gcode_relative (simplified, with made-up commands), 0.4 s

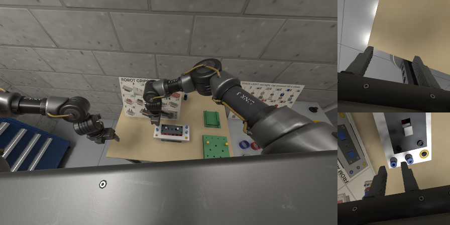R 450 47 117, 0 0 -100, -99 15 0, 28. L 336 317 150, 0 0 -100, 0 -100 0, 76. Base. Camera 118 -3 793, 51 -3 -86, -6 -100 0

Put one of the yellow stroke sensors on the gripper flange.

T1 G91 G1 X-32.2 Y-76.3 Z22.1
